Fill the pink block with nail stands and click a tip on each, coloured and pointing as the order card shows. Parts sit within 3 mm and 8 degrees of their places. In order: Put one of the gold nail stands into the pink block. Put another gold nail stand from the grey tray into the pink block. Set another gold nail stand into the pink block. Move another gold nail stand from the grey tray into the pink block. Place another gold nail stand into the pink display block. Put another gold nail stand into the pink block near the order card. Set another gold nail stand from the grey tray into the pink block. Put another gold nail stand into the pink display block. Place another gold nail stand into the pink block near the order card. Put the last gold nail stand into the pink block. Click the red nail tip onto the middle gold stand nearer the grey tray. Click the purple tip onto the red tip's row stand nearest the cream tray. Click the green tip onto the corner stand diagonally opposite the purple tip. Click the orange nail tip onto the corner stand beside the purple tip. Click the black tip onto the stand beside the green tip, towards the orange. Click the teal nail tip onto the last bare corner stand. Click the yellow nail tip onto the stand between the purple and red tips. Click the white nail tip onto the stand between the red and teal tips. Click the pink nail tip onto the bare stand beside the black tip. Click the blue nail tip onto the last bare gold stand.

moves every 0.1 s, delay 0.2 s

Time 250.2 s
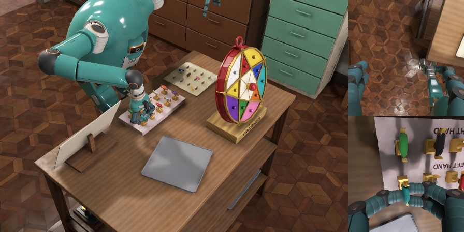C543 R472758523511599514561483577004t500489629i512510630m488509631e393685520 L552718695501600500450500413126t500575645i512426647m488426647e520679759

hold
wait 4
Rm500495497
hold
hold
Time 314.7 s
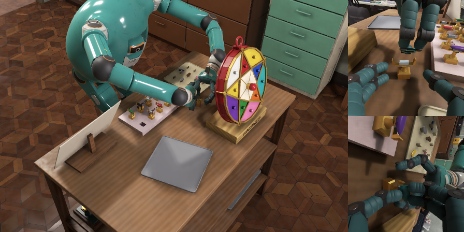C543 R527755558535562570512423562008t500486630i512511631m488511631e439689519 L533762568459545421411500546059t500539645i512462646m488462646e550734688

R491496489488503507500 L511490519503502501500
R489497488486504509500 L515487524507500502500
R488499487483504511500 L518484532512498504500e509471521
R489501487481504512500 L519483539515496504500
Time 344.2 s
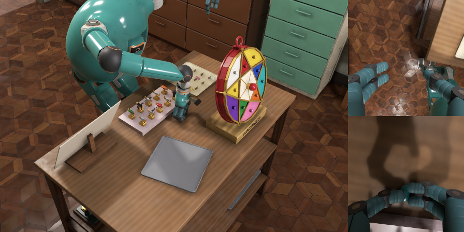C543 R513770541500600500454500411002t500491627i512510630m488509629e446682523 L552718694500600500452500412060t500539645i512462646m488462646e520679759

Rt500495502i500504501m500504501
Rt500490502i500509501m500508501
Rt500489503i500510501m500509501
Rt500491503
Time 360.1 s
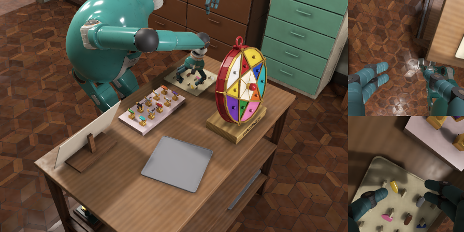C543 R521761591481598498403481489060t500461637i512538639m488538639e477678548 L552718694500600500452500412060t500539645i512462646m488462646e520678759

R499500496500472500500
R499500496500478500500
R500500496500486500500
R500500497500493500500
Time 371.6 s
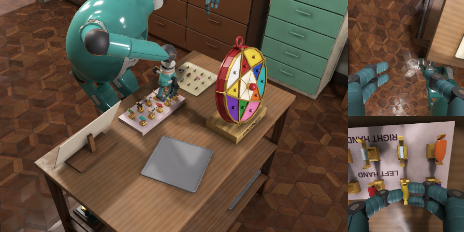C543 R496756556500600500563501577009t500486630i512512630m488512630e435666526 L552718694500600500452500412060t500539645i512462646m488462646e520679759

R500496500
hold
hold
hold
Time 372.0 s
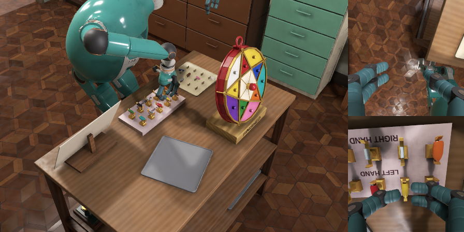C543 R496754556500600500563501577015t500483629i512516630m488515630e435666526 L552718694500600500452500412060t500539645i512462646m488462646e520679759

R500499499t500506500i500495500m500495500
R501498498
R501498499i500495500m500495500
Rt500504500i500495500m500495500
R500501500i500495500m500495500
R500502500t500503500i500495500m500495500
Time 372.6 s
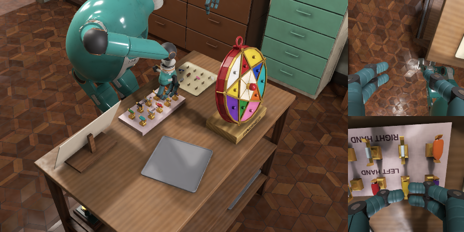C543 R496754555500600500563501577004t500489629i512510631m488510631e434666526 L552718694500600500452500412060t500539645i512462646m488462646e520679759

R500505500t500504500i500496500m500496500
R500507500t500502500i500499500m500499500
R500508500t500501499i500498499m500498499
R500508500t500503498i500496498m500496498
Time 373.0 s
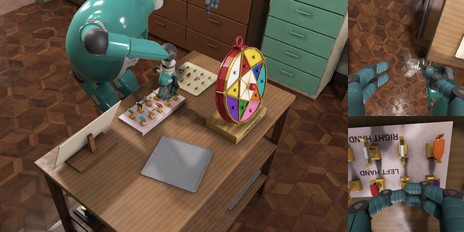C543 R496756555500600500563500577000t500493629i512505631m488505631e435666525 L552718694500600500452500412060t500539645i512462646m488462646e520679759

R499510500t500504498
R499512499
hold
hold
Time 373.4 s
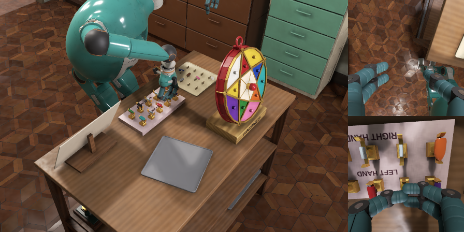C543 R496757556501600499563500577000t500494626i512503628m488503628e436667525 L551718695500600500452500412060t500539645i512462646m488462646e520678759

R499497499t500502501
R500486500t500495504i500507505m500507505
R504480505t500479508i500522508m500522508e500489505
R509481512t500470509i500532509m500528509
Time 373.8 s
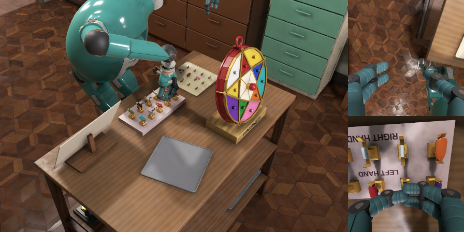C543 R496754555500600500563501577000t500493629i512504630m488504630e435666525 L552718694500600500452500412060t500539645i512462646m488462646e520679759

R518487521t500473506i500528506m500528506
R526493528m500518502
R532497535
R535501539501499500500
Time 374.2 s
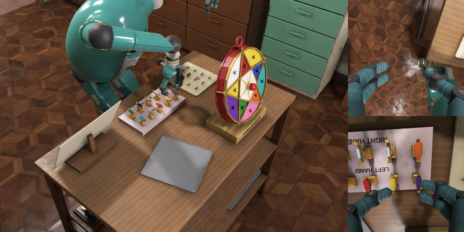C543 R506748566500600499563501577057t500462637i512536639m488536639e443662530 L552718694500600500452500412060t500539645i512462646m488462646e520678759

R536503541502498499500e543500528
R536505540502497498500
R536506540503495498500
R536507540504494498500
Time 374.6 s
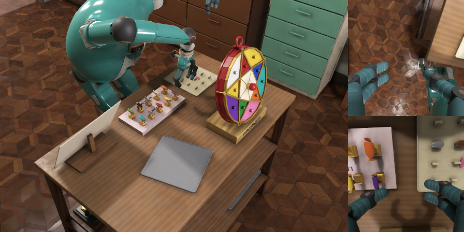C543 R522750583501600501560498580060t500461637i512538639m488538639e462662542 L552718694500600500452500412060t500539645i512462646m488462646e520678759

R535509539504494497500
R535510538504493497500
R535510538505492496500
R534511537505492496500
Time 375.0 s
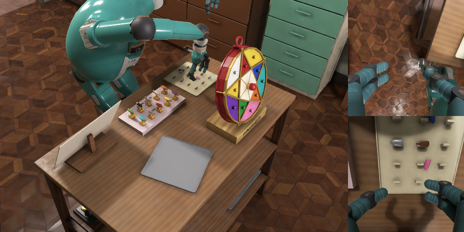C543 R538754600503600508552492585060t500461637i512538639m488538639e477669553 L552718694500600500452500412060t500539645i512462646m488462646e520678759

R530512533504492497500
R525512528504493498500
R518511519504494498500
R511509511504495498500
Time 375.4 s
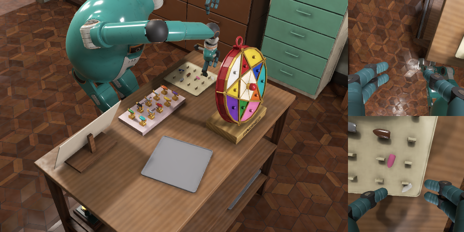C543 R550758613506599514542485589060t500461637i512538639m488538639e487678564 L552718695500600500452500412060t500539645i512462646m488462646e520678759

R505505505
hold
R500500500
hold
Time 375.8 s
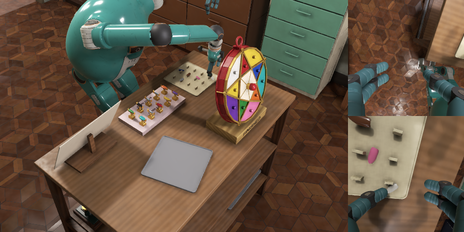C543 R553761616507598517538481591060t500461637i512538639m488538639e489682566 L552718695500600500452500412060t500539645i512462646m488462646e520678759

hold
R502500499500503500500
R504501498500506500500
R504506499
R502511499
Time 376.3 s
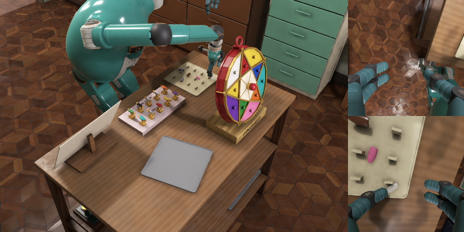C543 R553761616507598517542482589060t500461637i512538639m488538639e489682566 L552718694500600500452500412060t500539645i512462646m488462646e520678759

R500511499
R500507500
R503503503500501500500
R505501504500502500500
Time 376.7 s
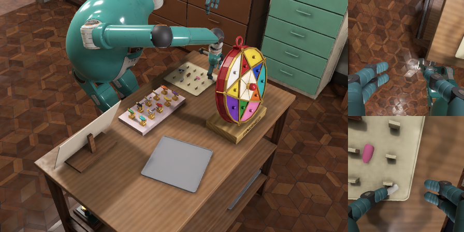C543 R554765616508598517543481589060t500461637i512538639m488538639e490684567 L552718694500600500452500412060t500539645i512462646m488462646e520678759

R506500506
R507500506500499500500
R506500506500497500500
R505500505500496499500
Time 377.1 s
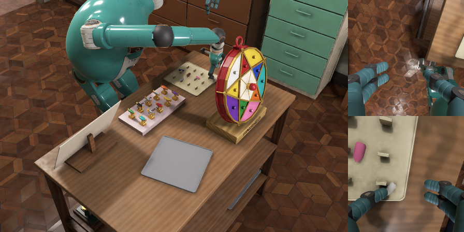C543 R557765618507598517543482588060t500461637i512538639m488538639e491686570 L552718694500600500452500412060t500539645i512462646m488462646e520678759

hold
R501500501500499500500
R499498500
R498496499
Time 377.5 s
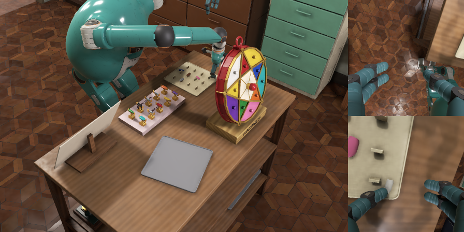C543 R558765619507598517540481590060t500461637i512538639m488538639e492687571 L552718694500600500452500412060t500539645i512462646m488462646e520678759

R499491499
R500488500
R500491500
hold
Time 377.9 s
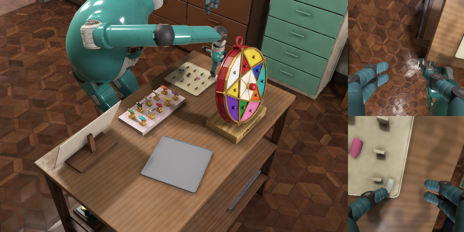C543 R558762619507598517540481590060t500461637i512538639m488538639e492685571 L552718694500600500452500412060t500539645i512462646m488462646e520678759

hold
hold
R499500498500493500500
R497500496500485500500
R497500495500477500500
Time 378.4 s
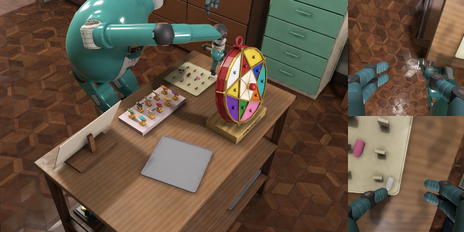C543 R557761618506598518533481592060t500461637i512538639m488538639e491685571 L552718695500600500452500412060t500539645i512462646m488462646e520678759

R497500496500470500500
R497500497500466500500
R498500497500464499500
R498500496500463499500
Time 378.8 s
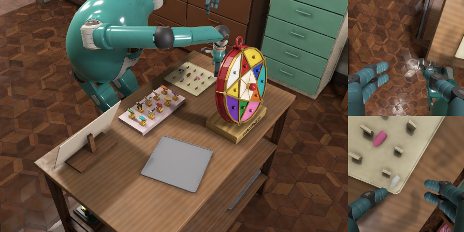C543 R556761617499598519495481598060t500461637i512538639m488538639e492689570 L552718694500600500452500412060t500539645i512462646m488462646e520678759

R497501496500462500500
R497500497500463500500
R497501497500463500500
R497500497500463500500
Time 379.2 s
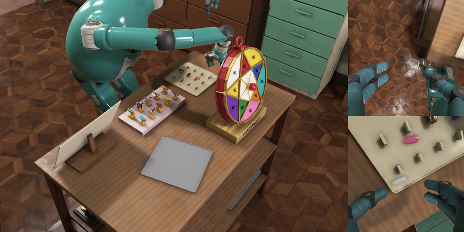C543 R554761615489598515444481580060t500461637i512538639m488538639e494693574 L552718694500600500452500412060t500539645i512462646m488462646e520678759

R497500497500463500500
R497500497500463499500
R497500497500463499500
R497500497500463499500
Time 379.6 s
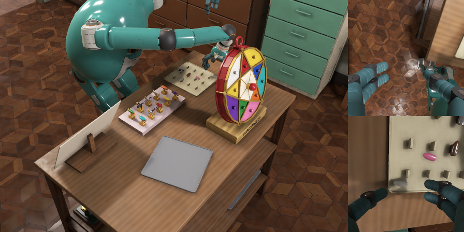C543 R553761613482598506407481531060t500461637i512538639m488538639e495695578 L552718694500600500452500412060t500539645i512462646m488462646e520678759

R497500498500463500500
R497500498500463500500
R497500497500463500500
R496500496500463499500
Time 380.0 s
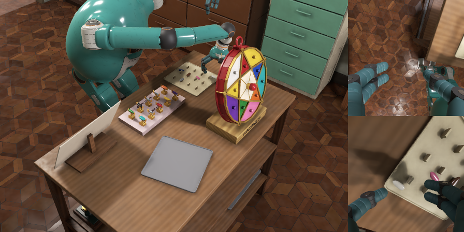C543 R551761612482598496405481477060t500461637i512538639m488538639e496695581 L552718695500600500452500412060t500539645i512462646m488462646e520678759

R496500496500463499500
R496500497500466500500e498492495
R497500498500470500500
R497499497500477500500
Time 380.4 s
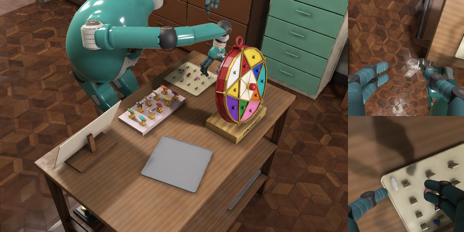C543 R550761610487598487430481431060t500461637i512538639m488538639e495692578 L552718694500600500452500412060t500539645i512462646m488462646e520678759

R497500496500485500500
R498500498500493500500
hold
hold
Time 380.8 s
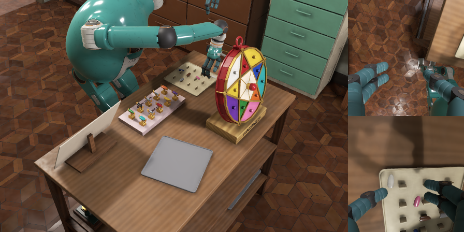C543 R549761609490598485444481419060t500461637i512538639m488538639e494691576 L552718694500600500452500412060t500539645i512462646m488462646e520678759

hold
R501500499500492500500
R503501499500484500500
R503506499500488500500
R501511500
